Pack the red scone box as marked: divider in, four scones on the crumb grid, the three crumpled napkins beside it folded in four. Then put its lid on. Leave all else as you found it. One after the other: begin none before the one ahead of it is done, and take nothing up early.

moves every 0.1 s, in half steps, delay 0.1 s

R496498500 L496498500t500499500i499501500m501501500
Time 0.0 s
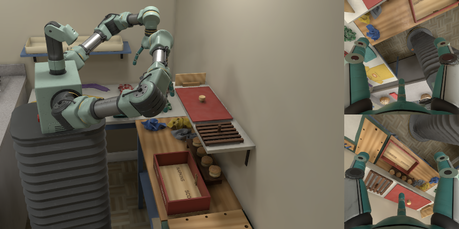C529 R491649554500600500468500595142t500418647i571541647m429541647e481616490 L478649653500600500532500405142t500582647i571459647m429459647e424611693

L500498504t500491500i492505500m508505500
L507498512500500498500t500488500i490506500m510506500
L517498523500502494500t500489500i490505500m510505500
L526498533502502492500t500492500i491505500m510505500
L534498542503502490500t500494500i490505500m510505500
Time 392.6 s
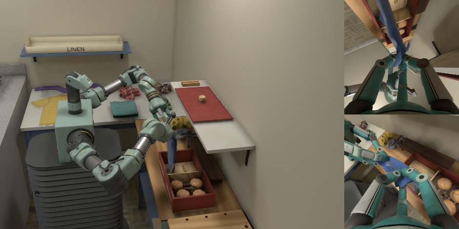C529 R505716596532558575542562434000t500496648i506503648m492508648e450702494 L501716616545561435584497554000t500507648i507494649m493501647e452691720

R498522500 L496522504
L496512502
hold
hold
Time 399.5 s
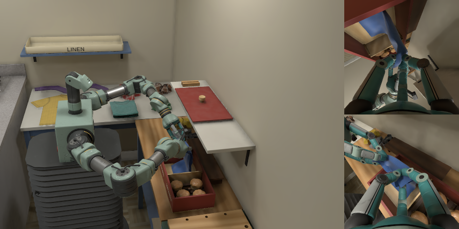C529 R525740600539554575549556434000t500496648i507503648m492508648e460709500 L521740620553560440582484555000t500507648i506494649m493501647e458706718

R516518505494502504500 L514520505510498495500
R518522505492502504500 L516522505512498495500e507492484
R518522505490502505500 L516522505516498495500e509490479
R516524505490504505500 L516524505518496497500e511486473
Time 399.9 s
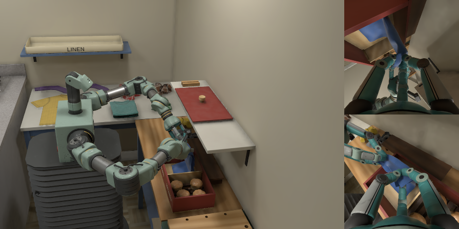C529 R528744601538557573547555431000t500496648i507503648m492508648e463708502 L524744621555562444581479555000t500507648i506494649m493501647e459705716

R514524505488504505500 L514524505520496497500
R514526505486506505500 L512526505522494495500
R512524503484506505500 L510524503526494495500
R508522504484506505500 L508524502528494496500
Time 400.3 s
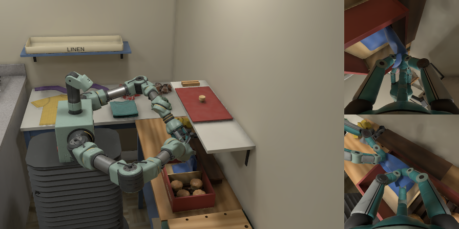C529 R531749602538563568544552427000t500496648i507503648m492508648e467707506 L527749621557567453579471554000t500507648i506494649m493501647e461703711

R504522502484508505500 L504522500528494500500
R502522502482508505500 L500522500528494502500
R496520500482506507500 L496520500528496506500
R492518498484506509500 L490520501527496509500
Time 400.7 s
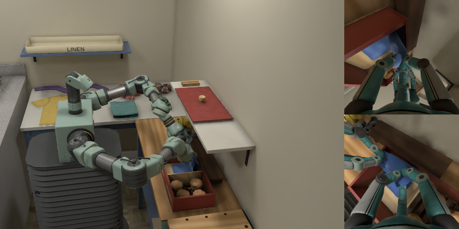C529 R532754602538570560540546421000t500496648i507503648m492508648e470704510 L528753621559573466577462551000t500507648i506494649m493501646e463698703

R486518497484504509500 L488518499527496511500
R484518497484504509500 L484518497527496512500
R482520497485504511500e511480521 L482518497527496513500
R480520495485506511500 L480520497525498515500
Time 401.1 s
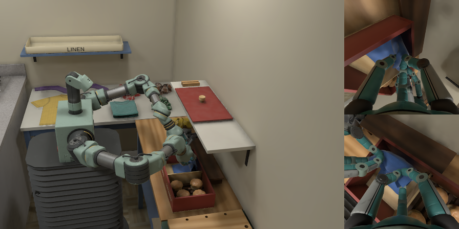C529 R530757602535577553536541416000t500496648i507502648m492508648e471702512 L526757620554581478579459546000t500507648i506493649m493501646e464694694

R478520495485506511500 L478522495523498513500
R476520495485504511500 L476522495521498513500
R476518493487504511500 L476520495519498511500
R478516495489504511500 L476516497517500511500
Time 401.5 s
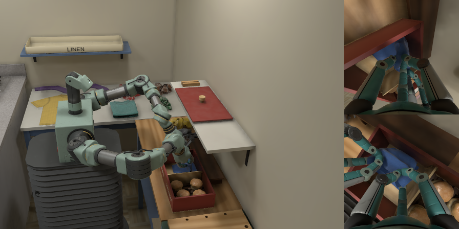C529 R528761601532583547531537413000t500496648i507503648m492508648e472700515 L524761619549586488581459542000t500507648i503492649m492502647e465693688

R480512495490502509500 L480510497513500509500
R486508497492502506500 L484506501
R490502499 L490502503504498504500
hold
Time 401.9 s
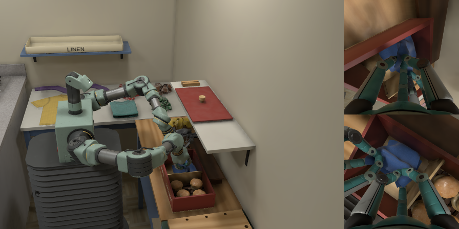C529 R524764600527587541528534410000t500496648i507503648m492508648e473699516 L520764618544590495584461538000t500507648i502492649m492502647e465692683

L496498504
L496498504502500500500
hold
R498498498
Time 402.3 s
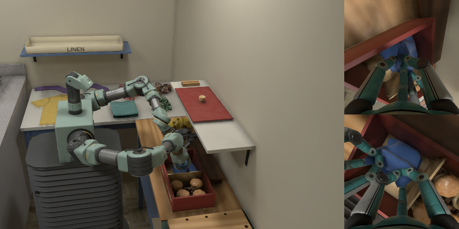C529 R524764600527587541528534410000t500496648i507503648m492508648e473699516 L520765618544590496584461538000t500507648i502492649m492502647e465692682

R496500496498500500500 L494498502502500502500
R492504496496500502500 L492502502504498502500
R490508495492500504500 L488506501506498504500
R488510495490502507500 L486512501508496506500
R486514493490502509500 L484516501510496507500
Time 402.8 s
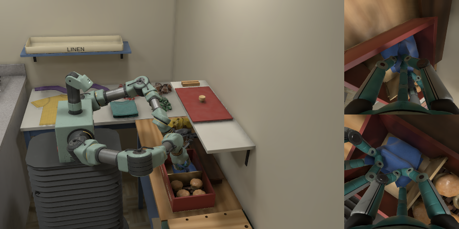C529 R523766600525588539527532409000t500495648i507503648m492508648e474698517 L519766618543590498584461537000t500507648i502492648m492502647e465692680

R484518493490502509500 L484518501510496507500
R484522493491502511500 L482520501510498505500
R486522493490502509500 L482522501508498506500
R488520495492504508500 L484520503506498506500
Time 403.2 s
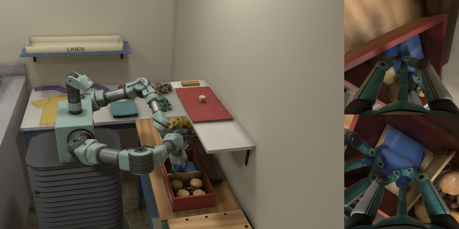C529 R521769599522591535525530408000t500495648i507502648m492508648e475698519 L517769617540592503585462537000t500507648i502492648m492502647e465692677

R488518495494504506500 L488518503
R490514497496502506500 L490514505504498504500
R492510496496502504500 L490512505
hold
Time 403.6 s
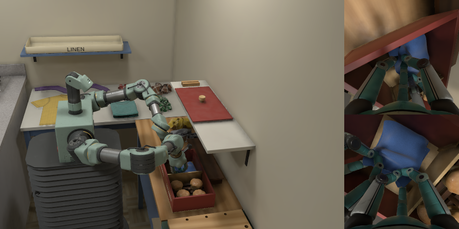C529 R519773599518593533523528407000t500495648i507502648m492508648e476699520 L515772617537593505586463536000t500507648i502492648m492502647e466694674

hold
hold
Ri471485477 Li474522475m530510478
Rt500517488i479489483m521484484 Lt500482489i481517482m523506485
Rt500502495i493498494m507492494 Lt500496495i498508493m508498495
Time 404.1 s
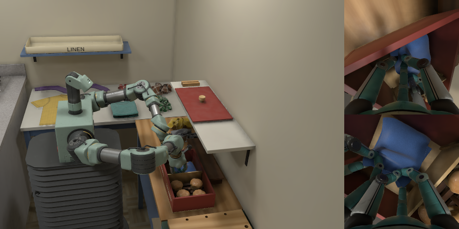C529 R519773599517593532522528407000t500495648i507502648m492508648e476699520 L515773617537593506586464536000t500507648i502492648m491502646e466694674

Rt500492498i504504498m497498498 Lt500506499i509501498m496494500
Rt500491499i506506500m495500499 Lt500507499i511501499m494493501
Rt500492500i506507501 Lt500507500i511501500m494492502
Rt500495500 Lm497493501
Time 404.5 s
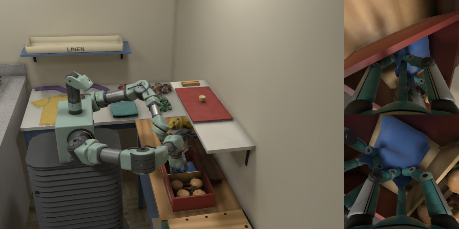C529 R519773598517593531522527406011t500486646i512507646m488507646e476699520 L515773617537593507586464536011t500514647i511493646m487496647e466694674

Rt500499500i501501500 Lt500501500i502499500m500496500
Rt500501500 Lm501499500
Lt500499500
hold
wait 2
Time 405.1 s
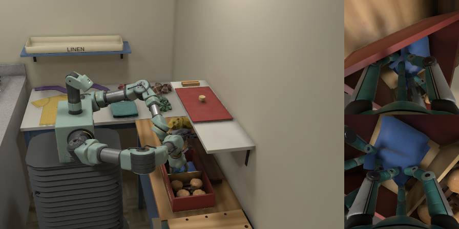C529 R519773598517593531522527406014t500485646i513508647m487507647e476699520 L514773617537593507586464536013t500515647i513493646m487493647e466694674

R496496500 L496496502
R494496500500500502500 L494494500i500500501
R490492499 L490492501500500502500
R488490499 L488490499
R486486497500498504500 L486488499498500504500
R486486497498498506500 L486486499496500504500
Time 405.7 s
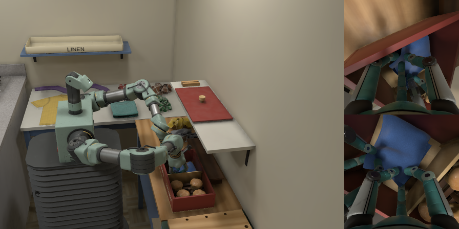C529 R517772598516594531522528406014t500485646i513508647m487507647e475699519 L513772617535593507586465536013t500515647i513492647m487493647e466693674

R488484497 L488482499494502504500
R490482499500500504500 L488482501494502504500i500500499
R490482499502500502500 L490480501494502502500
R492482498 L490482503494500500500
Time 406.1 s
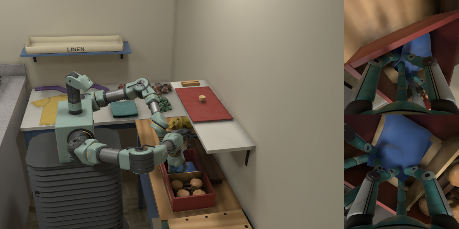C529 R516770597513594532521529407014t500485646i513508647m487507647e474698519 L511770616533594503587468537013t500515647i511493646m487493647e465692676

R492482498502500502500 L492482504
R494482498502500502500 L492484506496500500500
R496486498 L494486504496502500500i501500501
R498490498502500500500 L496490502
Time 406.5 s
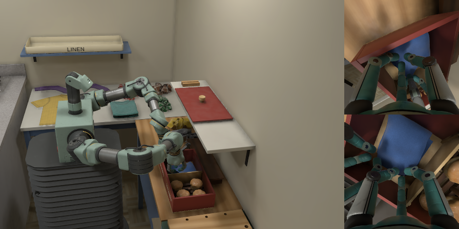C529 R515767596512594533521530407014t500485646i513508647m487507647e473697517 L510767617533594501587469537013t500515647i512492646m487493647e465691679

L498492502
hold
hold
hold
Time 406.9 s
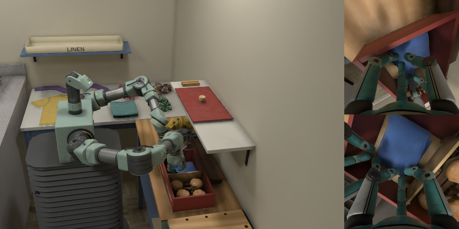C529 R515767596512593534521531407014t500485646i513508647m487507647e473697517 L510767617533594500588469537013t500515647i513492647m487493647e465691679

R496490500502500500500 L496490502498500498500
R496480498504500500500 L494480502496500498500
R496468494506500500500 L492466504492500498500
R494458492506500500500 L488456509490502499500
R491452490508500500500 L487446513490504497500e486474537
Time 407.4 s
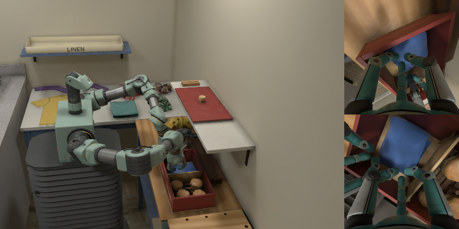C529 R515763595512592536521533408014t500485646i513508647m487507647e471697515 L510762617534594497587470538013t500515647i513492647m487493647e464689683

R489446491508500500500 L483442517490506495500e482470543
R489444491508502500500 L481442521490510495500e481472549
R487442489506502500500 L478444527490512495500
R485442491506504500500 L476448533492512494500
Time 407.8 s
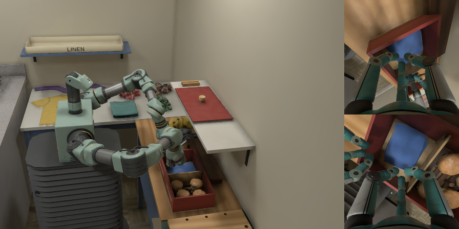C529 R513755594513591540521537409014t500485646i513508647m487507647e468695512 L508754620536593490588470536013t500515647i513492647m487493647e461684688

R483444491504504500500 L474452542494512494500
R478452497504506502500 L475464559502518492500
R470460502502506506500 L477478581512524491500
R466468508501508510500 L480490599517528489500
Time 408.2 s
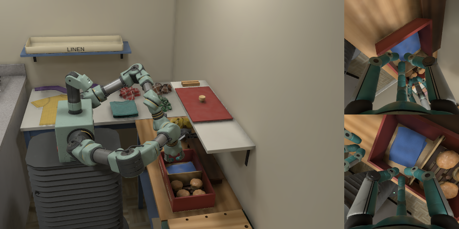C529 R510746593513590542517540410014t500485646i513508647m487507647e464693508 L503746630539591485590466527013t500515647i513492647m487493647e455680703

R467472510499508512500e496478508 L482494605522530491500
R474480509499508512500 L486494605522530491500
R480488507499506510500 L488496605523530489500
L490496603521530489500
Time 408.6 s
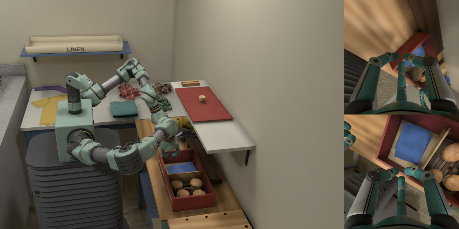C529 R506742594510590542511541409014t500485646i513508647m487507647e463690509 L501746645542590489591459508013t500515647i513492647m487493647e449678713

R494496502 L492498601521528489500
L494498599522528491500e451496559
L495500594524528491500
L497504590526528493500
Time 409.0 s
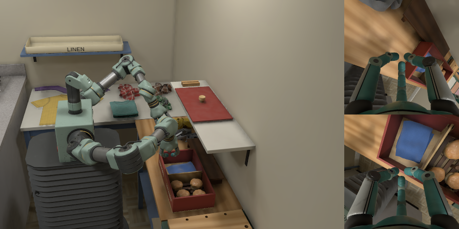C529 R505742594508591541509541409014t500485646i513508647m487507647e463689509 L501746663546588492587453487013t500515647i513492647m487493647e441678726

L501508586526528493500
L505512586524528493500
L507514586524528493500
L507518588524528493500
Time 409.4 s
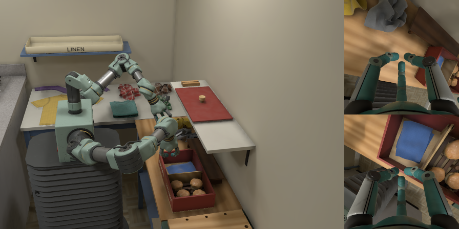C529 R505742594508591541509541409014t500485646i513508647m487507647e463689509 L502748680550587497580453463013t500515647i513492647m487493647e432679736

L509520586524528493500
L511520580522526493500
L512518569520524493500
L509514556516518495500e483512517
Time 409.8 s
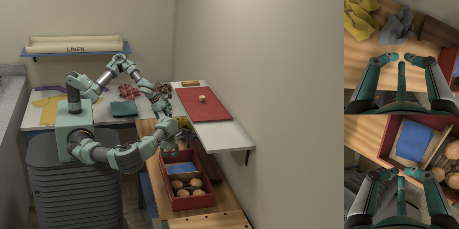C529 R505742594508591541509541409014t500485646i513508647m487507647e463689509 L504751692553585500572455447013t500515647i513492647m487493647e427681741

L506510540512514495500
L503504524
hold
L498498502502500500500
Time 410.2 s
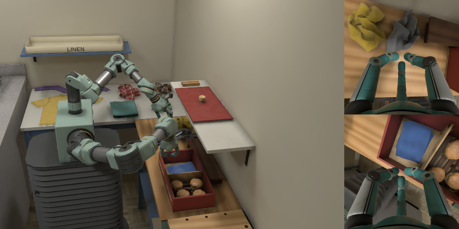C529 R505742594508591541509541409014t500485646i513508647m487507647e463689509 L505753699555584501566457438013t500515647i513492647m487493647e424683745

hold
hold
hold
hold
hold
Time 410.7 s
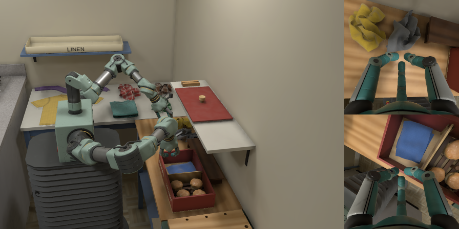C529 R505742594508591541509541409014t500485646i513508647m487507647e463689510 L505753699555584502566458438013t500515647i513492647m487493647e424683744

L500496498
hold
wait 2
L500504502t500504500i503498500m497498500
L504510504500502504500t500513500i511494500m489494500
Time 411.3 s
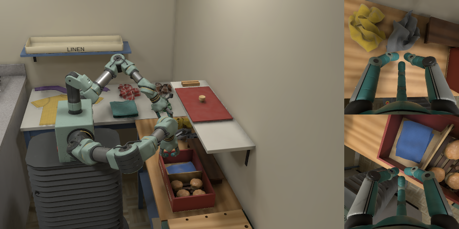C529 R505742594508591541509541409014t500485646i513508647m487507647e463689510 L506753699555584502566458438014t500515647i513492647m487493647e424683744

L508520508502502506500t500519500i516491500m484490500
L513526509503504510500
L515532511505504510500
L519534511505506512500
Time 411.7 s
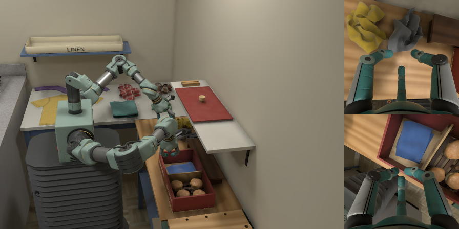C529 R505742594508591541509541409014t500485646i513508647m487507647e463689510 L508758700551586502567462436049t500534647i528484647m472483647e427685743

L519536511505506514500
L521538511505506516500
L521538511505506516500e537532488
L521538509505508518500e541534484
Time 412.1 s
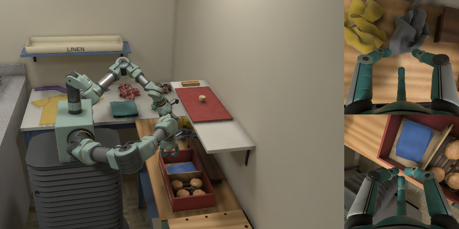C529 R505742594508591541509541409014t500485646i513508647m487507647e463689510 L511765702543590503568470433052t500534647i529483647m471483647e433688740

L519538509505508520500
L519536509505508524500
L518534507505508526500
L516532505505508526500
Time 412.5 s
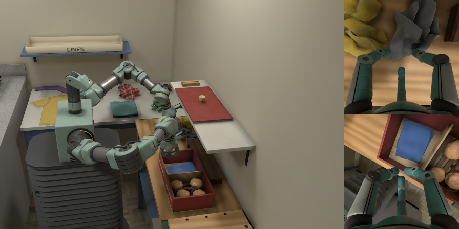C529 R505742594508591541509541409014t500485646i513508647m487507647e463689509 L515772704530595504568482429052t500534647i529483647m471483647e440692736

L510528503501508524500
L506522504499506520500
R496496500 L502516502497504516500
L502510500499502510500
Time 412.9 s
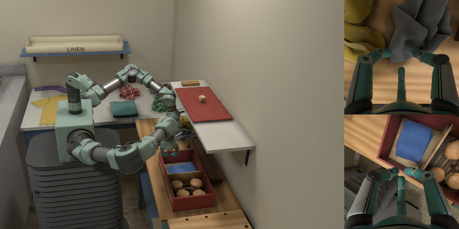C529 R505742594508591541509541409014t500485646i513508647m487507647e463689509 L516776704518598504566491426052t500534647i529483647m471483647e445695732

L500504498498500506500
hold
R498498500
hold
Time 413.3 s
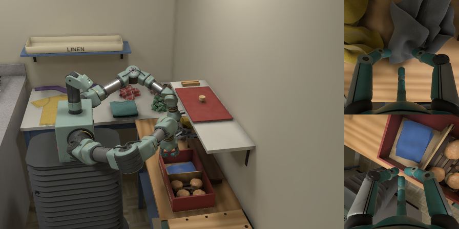C529 R505742594508591541509541409014t500485646i513508647m487507647e463689509 L516777704515599503567492426052t500534647i529483647m471483647e447696731

L496498502
hold
L498500502500500502500
L498502500
L498506500498500506500
L498508498498500508500
L500508498499500510500
